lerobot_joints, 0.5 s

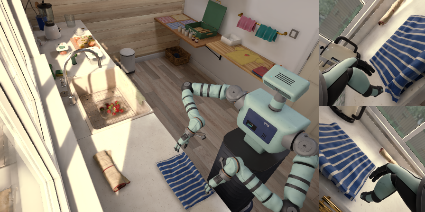R joints 52 68 -63 129 62 -88 105, 427 -211 988, 0 0 -100, 100 -1 0, 40, tips 13 13 105, 18 66 105, 4 66 106. L joints 51 38 -56 119 65 -115 112, 441 79 987, 0 0 -100, -100 2 0, 40, tips 13 -13 104, 18 -66 105, 3 -66 106. Torso joints 338. Base. Camera 1010 366 2063, -42 -61 -67, -85 52 6
{"right_j1.pos": 51.7, "right_j2.pos": 68.0, "right_j3.pos": -63.4, "right_j4.pos": 129.0, "right_j5.pos": 61.7, "right_j6.pos": -88.1, "right_j7.pos": 104.9, "right_grip.pos": 50, "right_thumb_x.pos": 12.6, "right_thumb_y.pos": 12.8, "right_thumb_z.pos": 104.7, "right_index_x.pos": 17.5, "right_index_y.pos": 66.0, "right_index_z.pos": 105.3, "right_middle_x.pos": 3.5, "right_middle_y.pos": 65.7, "right_middle_z.pos": 105.6, "left_j1.pos": 50.9, "left_j2.pos": 37.6, "left_j3.pos": -56.4, "left_j4.pos": 118.5, "left_j5.pos": 64.5, "left_j6.pos": -114.6, "left_j7.pos": 111.9, "left_grip.pos": 50, "left_thumb_x.pos": 12.8, "left_thumb_y.pos": -13.0, "left_thumb_z.pos": 104.2, "left_index_x.pos": 17.7, "left_index_y.pos": -65.7, "left_index_z.pos": 105.3, "left_middle_x.pos": 3.4, "left_middle_y.pos": -65.8, "left_middle_z.pos": 105.5, "t1.pos": 337.6, "forward.pos": 0.0, "left.pos": 0.0, "turn_left.pos": 0.0}

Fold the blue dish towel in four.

{"right_j1.pos": 51.7, "right_j2.pos": 67.9, "right_j3.pos": -63.4, "right_j4.pos": 128.8, "right_j5.pos": 61.5, "right_j6.pos": -88.0, "right_j7.pos": 104.8, "right_grip.pos": 50, "right_thumb_x.pos": 12.6, "right_thumb_y.pos": 12.4, "right_thumb_z.pos": 104.6, "right_index_x.pos": 17.4, "right_index_y.pos": 66.5, "right_index_z.pos": 105.2, "right_middle_x.pos": 3.5, "right_middle_y.pos": 65.8, "right_middle_z.pos": 105.6, "left_j1.pos": 50.9, "left_j2.pos": 37.5, "left_j3.pos": -56.4, "left_j4.pos": 118.3, "left_j5.pos": 64.5, "left_j6.pos": -114.4, "left_j7.pos": 111.7, "left_grip.pos": 50, "left_thumb_x.pos": 12.7, "left_thumb_y.pos": -12.1, "left_thumb_z.pos": 104.7, "left_index_x.pos": 17.8, "left_index_y.pos": -66.6, "left_index_z.pos": 105.7, "left_middle_x.pos": 3.4, "left_middle_y.pos": -65.9, "left_middle_z.pos": 105.5, "t1.pos": 337.6, "forward.pos": 50.7, "left.pos": -13.5, "turn_left.pos": -0.6}
